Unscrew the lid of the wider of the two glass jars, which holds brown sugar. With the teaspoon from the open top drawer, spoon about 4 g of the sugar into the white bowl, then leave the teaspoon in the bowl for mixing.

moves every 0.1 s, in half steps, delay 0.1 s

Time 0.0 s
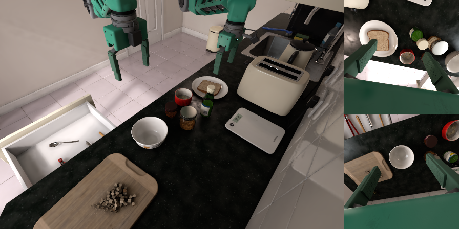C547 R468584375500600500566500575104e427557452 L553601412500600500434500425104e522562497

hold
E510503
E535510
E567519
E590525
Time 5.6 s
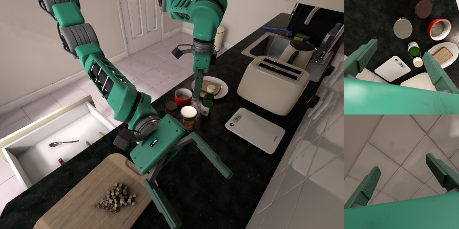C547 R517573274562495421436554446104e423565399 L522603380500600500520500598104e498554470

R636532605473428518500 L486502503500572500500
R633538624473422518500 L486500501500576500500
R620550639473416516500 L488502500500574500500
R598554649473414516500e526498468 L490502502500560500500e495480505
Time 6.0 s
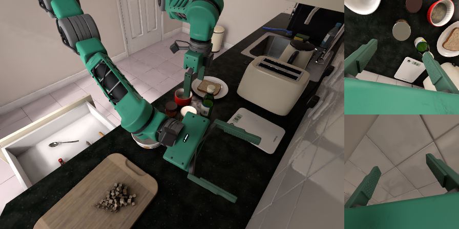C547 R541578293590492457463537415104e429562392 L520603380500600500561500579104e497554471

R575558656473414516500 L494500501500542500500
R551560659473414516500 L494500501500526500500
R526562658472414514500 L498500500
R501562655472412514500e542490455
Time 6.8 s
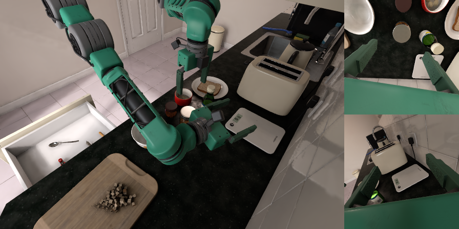C547 R550600348579511561560506420104e444558376 L519603380500600500580500560104e496552472

R395556587473412510500
R387550566475414507500
R387542546477420507500
R400534529480434504500 L500500500
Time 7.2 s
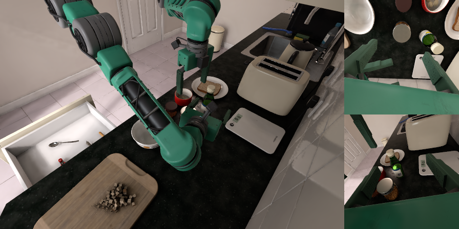C547 R531610363536527589593500462104e452551370 L519603380500600500580500560104e496552472

R424526516484452503500
R449518510490468502500
R475508505
hold
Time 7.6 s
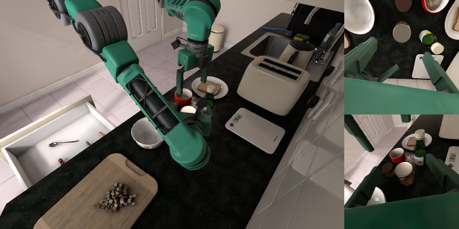C547 R518614366509535593600499491104e455549369 L519603380500600500580500560104e496552472

hold
hold
hold
R500508500e494532509 L500508500
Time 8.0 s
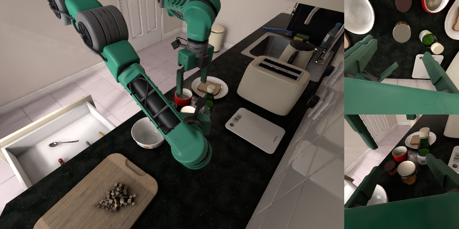C547 R517614366508536593600500492104e455548369 L519603380500600500580500560104e496552472

R500524500e494548509 L500524500
R500544502e495560507 L500544500
R500554500e500554500 L500554500
R502560498500500500500e502560500 L500560500e500556500
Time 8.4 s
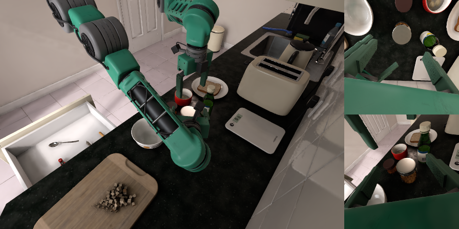C547 R517621366508536593600500492104e454558370 L519610380500600500580500560104e497559471

R500562500e500562500 L500562502e500556500
R500554502e500554500 L498554500e500550500
R502536500e500536500 L500536498e500536500
R500520500e500518500 L500518498e500518500
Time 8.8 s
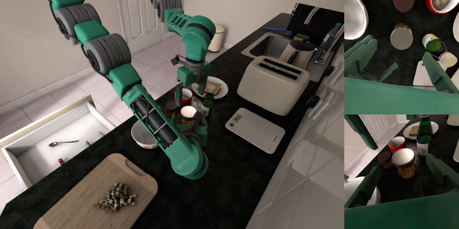C547 R517631367508536593600500492104e454568370 L518620380500600500580500560104e496568472

Re500504500 Le500506500
hold
hold
hold
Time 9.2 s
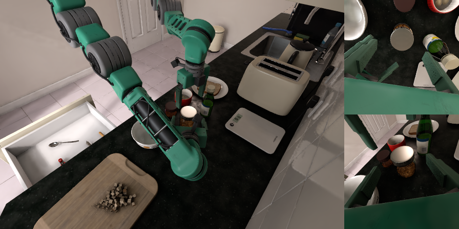C547 R517632366508536593600500492104e454569370 L518621380500600500580500560104e496569472

hold
R501506506 L500506500500500500488
R503514514 L502514500
R504526528 L502528500
R506534538 L502540500
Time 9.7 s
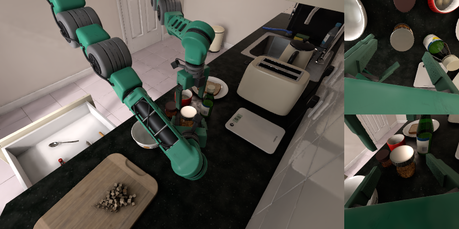C547 R518634369508536593600500492104e454571371 L519623380500600500580500560104e497570472

R505540546e488548533 L502548500e500510502
R506542548e490532522 L502550500500502500500e500518502
R505540544 L502548500
R505534536498500500500 L502544498
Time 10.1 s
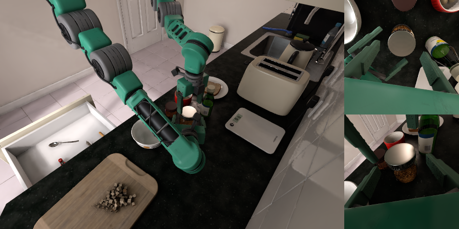C547 R519642377508535593600500492104e452577376 L519632380500600500581500559092e497573472

R504530532 L502538498
R502526528 L500532500
R500520520 L500524500
R501512514 L500516500
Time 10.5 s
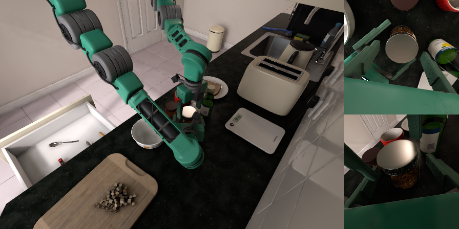C547 R519647383507536593600500492104e451581380 L519638380500600500581500559092e497575472

Re496522509
hold
hold
R500500500500500500460 L500500500500500500460
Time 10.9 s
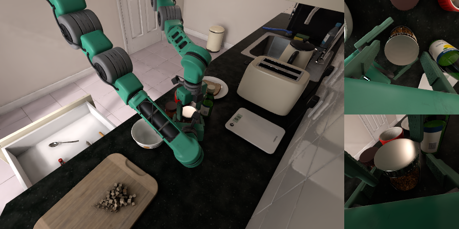C547 R519648384507536593600500492104e451583381 L519639380500600500581500559092e497576472

R500500500500500500460e500508500 L500500500500500500460
R500500500500500500460e498508502 L500500500500500500460
hold
L500500500500500500460
R500500500500500500460
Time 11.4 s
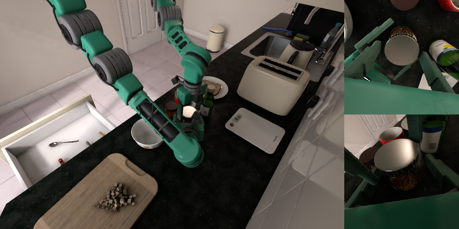C547 R519648384507536593600500492094e451584381 L519639380500600500581500559079e497576472

R500500500500500500460
hold
hold
hold
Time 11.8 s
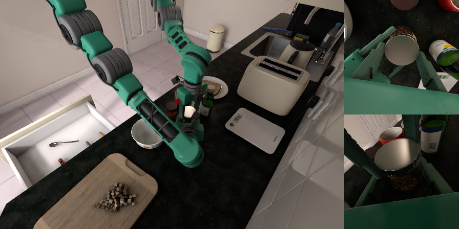C547 R519648384507536593600500492072e451584381 L519639380500600500581500559069e497576472

hold
hold
hold
hold
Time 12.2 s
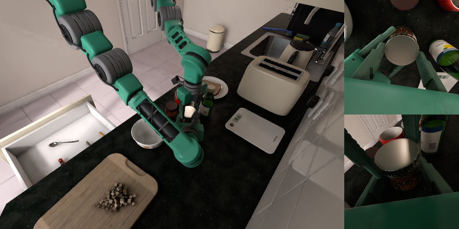C547 R519648384507536593600500492071e451584381 L519639380500600500581500559069e497576472

L500500500500484500500
L500500500500466500500
L500500500500438500500
L502500500500416500500
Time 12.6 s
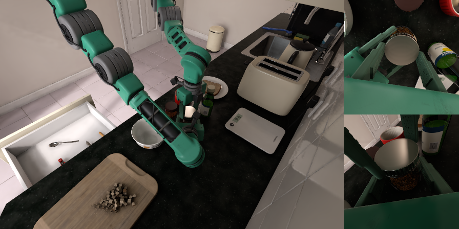C547 R519648384505536593600500494071e452583380 L519639380500600500570500572069e497577472

L502500500500392500500
L502500498500378500500e500508500
L500502498500372500500
L500502498500370500500
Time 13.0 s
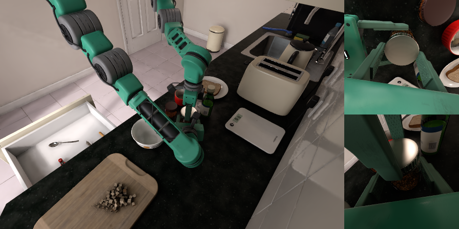C547 R519648383507536593600500492071e451583381 L519639380500600500504500600069e497579472

L500502498500368500500
L500502498500368500500
L500502498500370498500
L500502498498370498500
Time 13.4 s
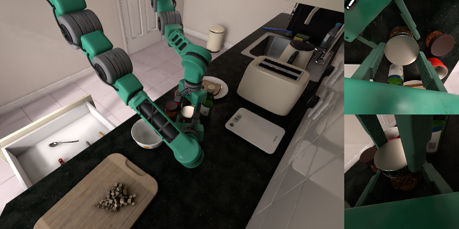C547 R519648383507536593600501492071e451583380 L519639380500600501428499569069e497582471

L500502498498370498500e500510502
L500504498498370500500
L502502498500370500500
L502502498500374500500
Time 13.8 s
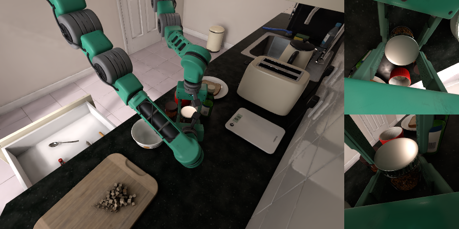C547 R519648383507536593600501492071e451583380 L519639380500600501400500493069e497584471

L502504498500386500500
L502502498498406498500
L502500498500440498500
L502494500
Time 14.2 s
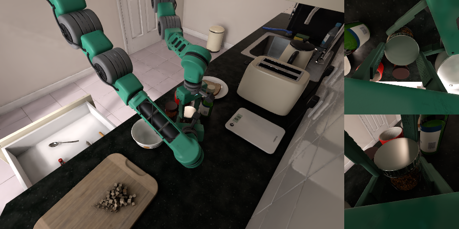C547 R519648383507536593600501492071e451583380 L519639380500600500423500436069e497586471

L502484498
L502472498
L502466498
L502464498
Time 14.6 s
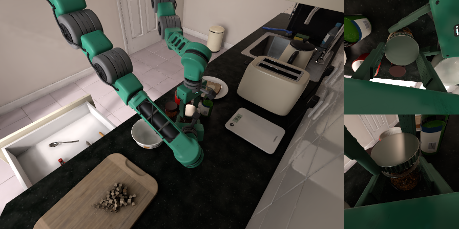C547 R519648383507536593600500492071e451583381 L519635380500600500425500434069e497585471

L500478500
L500488500
hold
hold
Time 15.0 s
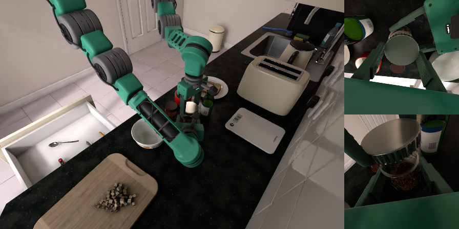C547 R519648383507537593600500492071e451583381 L519632380500600500425500434069e497584470

R500500500502500500529
hold
hold
hold
hold
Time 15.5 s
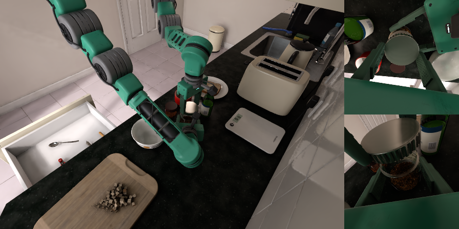C547 R519647383507536593600500492071e451583380 L519632380500600500425500434069e497584470

hold
hold
hold
hold
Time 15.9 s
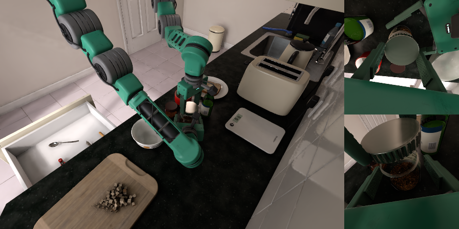C547 R519648383507536593600500492100e451583380 L519632380500600500425500434069e497584470

hold
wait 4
R499496496498500500500
R500490490496500501500
R499478476492500500500
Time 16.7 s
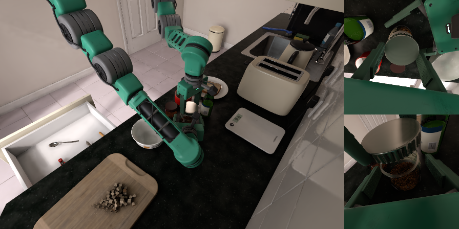C547 R519647383507537593600500492100e451583381 L519632380500600500425500434069e497584470

R498464462488500500500e489492498
R494454450484502501500e485488499
R491446445478500500500
R477448446471498500500
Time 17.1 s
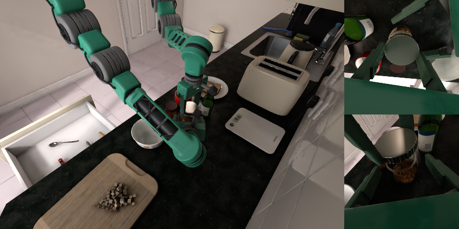C547 R518639375508546589600500491100e448581380 L519632380500600500425500434069e497583470

R461452451461492500500
R440460457453488499460
R427464462445484499460
R417466464440480498460 L504500497
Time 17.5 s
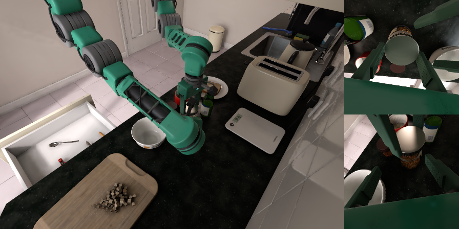C547 R509631366503569572600497498100e440576387 L519632380500600500425500434069e497583470

R413466465438480498500 L511500492
R413466465438478498460 L527500480498500500500
R411468465440476498460e427500574 L546498466e509496486
R405478473448468496460 L560500455e529480453
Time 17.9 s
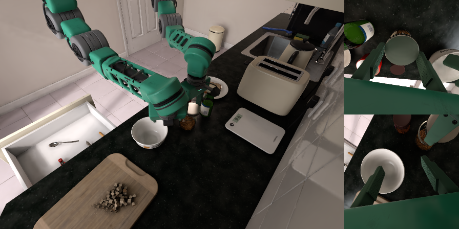C547 R493624359498592539599497512074e427576400 L523632377500600500425500434069e499582467

R395492485460460496460 L569502449
R384512501473450495460e421534575 L565510450e523478463
R375530515485442497462e449514549 L555524458e528478458
R368544525493436497500 L537548472
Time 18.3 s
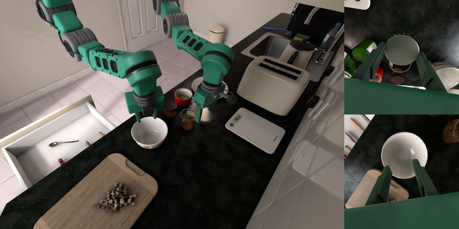C547 R472625358493598518591499541038e412580414 L535634368500600500425500434069e505578457

R365548528495434497500 L525564481
R363548530495432497500 L514576491
R364550532498430498500 L507582494
R367552529498432500500 L505576495
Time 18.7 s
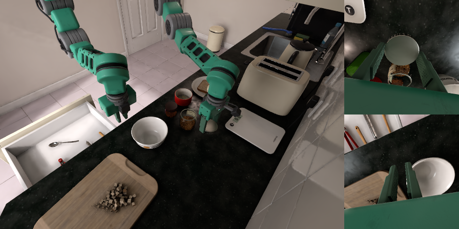C547 R447633363489599511566499575018e399588431 L539647365500600500425500434069e507578454

R370556531498434502500 L503562495
R372566532500438510500 L502548498
R379578535504440520500 L500534500
R383590536504444532500 L500520500
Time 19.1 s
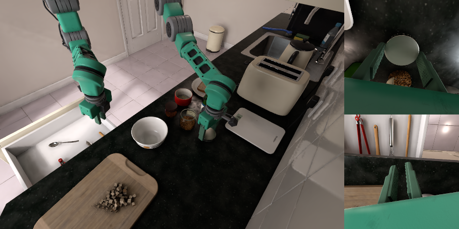C547 R424645369481598505532501595018e393592450 L539657365500600500425500434069e507580453

R388598539506446540500 L500510500
R389602537504450542500 L500504500500500500521
R391600535504452538500
R397594527502458530500 L500500500
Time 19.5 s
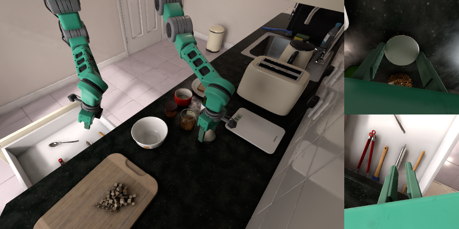C547 R403662375458591499500501600018e389589460 L539658365500600500425500434069e507580453

R402586522502464520500
R411580512500472512500 L500492500
R416574507501478504500 L500478500
R422570506500480500500 L500450500
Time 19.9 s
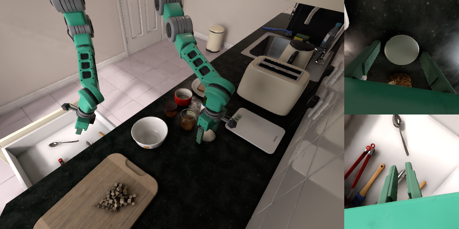C547 R386677378450586491481499598018e398586469 L539657365500600500425500434090e507580453

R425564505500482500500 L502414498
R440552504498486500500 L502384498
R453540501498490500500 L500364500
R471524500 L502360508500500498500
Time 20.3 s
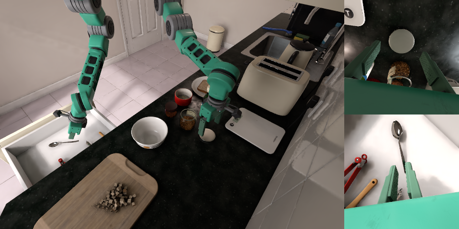C547 R374687379452587487472499596018e420587469 L539638365500600499425500434090e507577454

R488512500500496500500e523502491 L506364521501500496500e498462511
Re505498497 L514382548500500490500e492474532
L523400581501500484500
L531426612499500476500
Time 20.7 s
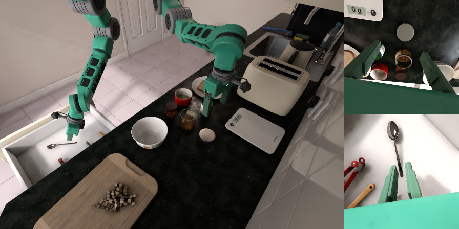C547 R373688379452587486471500596018e423587468 L542615372506600498425503434090e505573460

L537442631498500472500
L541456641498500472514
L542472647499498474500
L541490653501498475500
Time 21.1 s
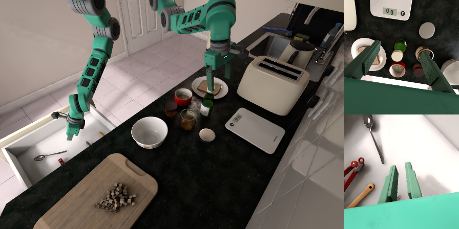C547 R373688379452587486471499596018e423587468 L549605397523597496427515434090e499579480

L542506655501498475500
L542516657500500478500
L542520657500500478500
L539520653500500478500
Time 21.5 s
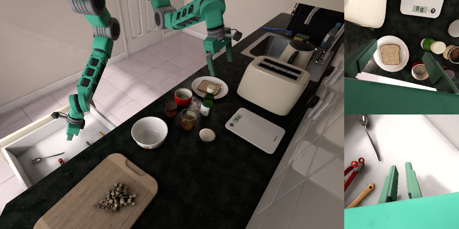C547 R373688379452587486471499596018e423587468 L556607425537593494429524433104e489586504

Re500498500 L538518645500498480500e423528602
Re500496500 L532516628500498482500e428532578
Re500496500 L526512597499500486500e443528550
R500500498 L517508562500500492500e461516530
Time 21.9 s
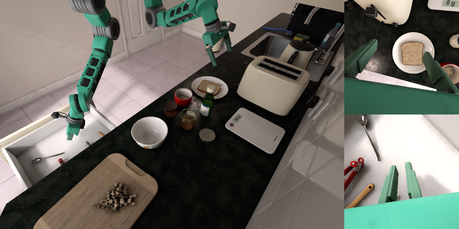C547 R373688379452587486471499596018e423587468 L562610449548588493433532433104e476591520

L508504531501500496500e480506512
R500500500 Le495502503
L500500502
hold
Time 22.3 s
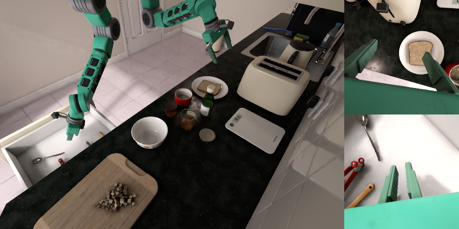C547 R373688379452587486471500596018e423587468 L563610453550587494434533433104e473592521

hold
R494502491500498500500
R487502478498496502500
R477502458498490502500
R468504441498486502500
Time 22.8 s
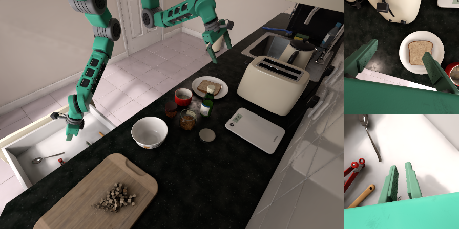C547 R371689377452586485469500595018e424589465 L563610453550587494434533433104e473592521

R462506432498486502500
R463508430497486505500
R470514443499488504500
R481520459498490502500
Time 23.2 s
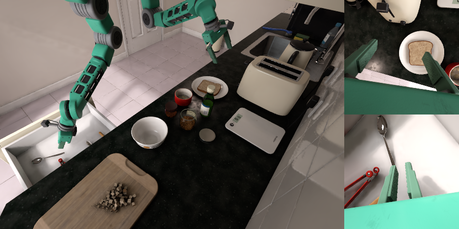C547 R365690364452585479460500592018e425595456 L563610453550587494434533433104e473592521

R491522477
R498518488
R502512498
hold
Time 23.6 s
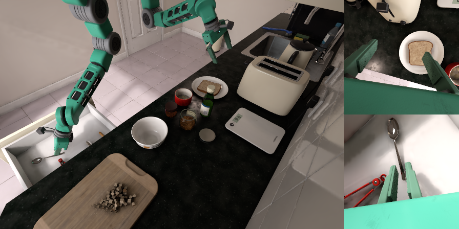C547 R363694360452585477458500591018e424597452 L563610453550587494434533433104e473592521

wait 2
R500500500
hold
R500502500
hold
R500502500
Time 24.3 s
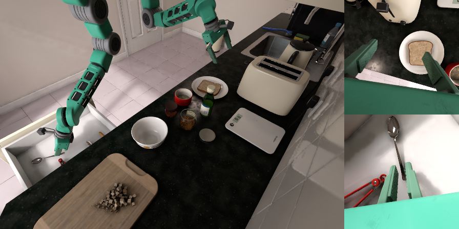C547 R363694360452585477458500591018e424597452 L563610453550587494434533433104e473592521

R500504500
R500508500
R500512500
R500512500
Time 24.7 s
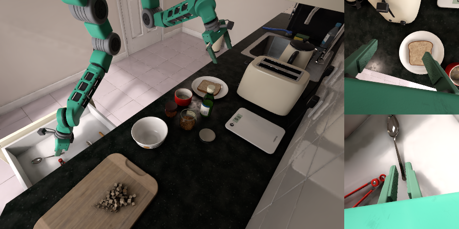C547 R363695360452585477458500591018e424597452 L563610453550587494434533433104e473592521

R500510500
R500508500
R500508500
R500508500
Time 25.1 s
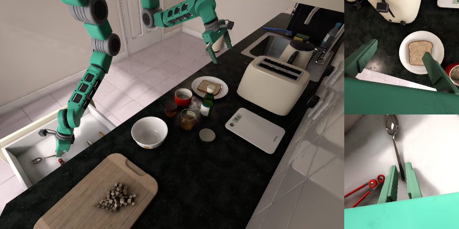C547 R363697360452585477458500591018e424598451 L563610453550587494434533433104e473592521

R500500500
hold
hold
hold
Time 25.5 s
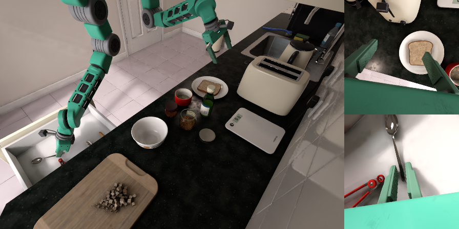C547 R363697360452585477458500591018e424598451 L563610453550587494434533433104e473592521

hold
hold
R500502500500500500482
hold
R500504500
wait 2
R502504500500500500500
R500502500
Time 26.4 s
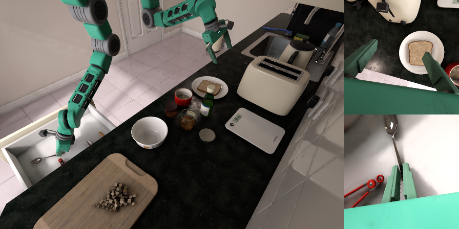C547 R363698360452585477458500591008e424598451 L563610453550587494434533433104e473592521

hold
R500496500
R500488500
R500474500
